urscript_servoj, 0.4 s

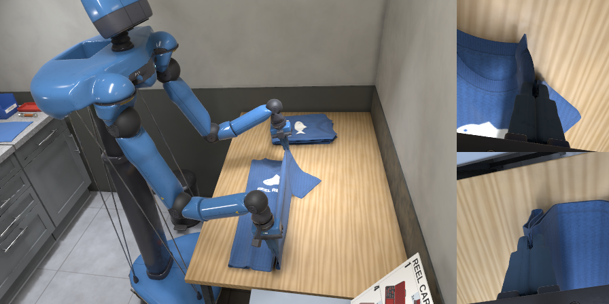R joints 13 18 98 3 -102 -102, 569 -317 112, 23 0 -97, -97 0 -23, 4. L joints 12 18 98 3 -103 -101, 569 309 112, 23 0 -97, 97 0 23, 5. Torso joints 677. Base. Camera 673 -1120 1096, -22 79 -57, 98 19 -11
servoj([0.2278, 0.3111, 1.7018, 0.0538, -1.7873, -1.7800]) # right
rq_move(245) # right
servoj([0.2106, 0.3094, 1.7072, 0.0523, -1.7920, -1.7610]) # left
rq_move(242) # left
set_torso([0.677])
set_base([0.000, 0.000, 0.0000])

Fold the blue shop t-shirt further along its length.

servoj([0.2544, 0.2149, 1.9165, 0.0817, -1.8237, -1.7913]) # right
rq_move(255) # right
servoj([0.2377, 0.2131, 1.9219, 0.0786, -1.8265, -1.7737]) # left
rq_move(236) # left
set_base([0.000, 0.000, 0.0002])
